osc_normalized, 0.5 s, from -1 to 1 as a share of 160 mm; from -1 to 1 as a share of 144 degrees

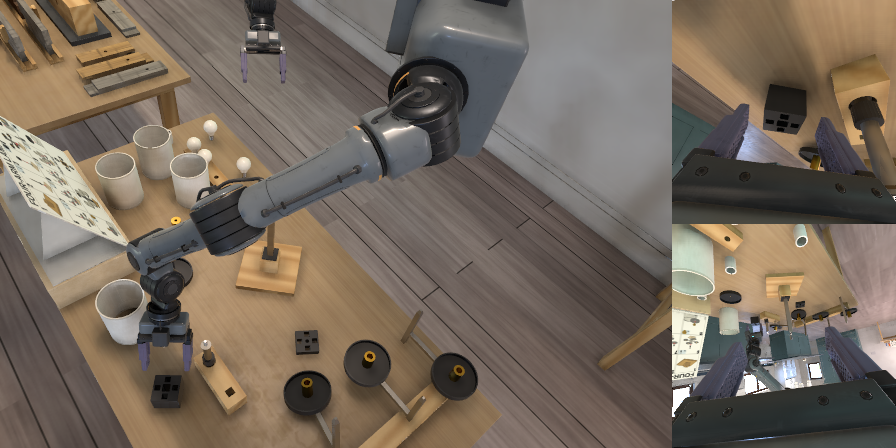R 435 -253 348, -25 74 -62, -95 -31 0, 94. L 450 484 80, -10 46 -88, -98 -21 0, 80. Base. Camera 128 859 1145, 2 -63 -77, -98 -18 12

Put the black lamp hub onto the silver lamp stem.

[0.000, 0.000, 0.000, 0.000, 0.000, 0.000, -1.00, -0.006, -0.002, -0.012, 0.000, 0.000, 0.000, -0.71, 0.000, 0.000, 0.000]
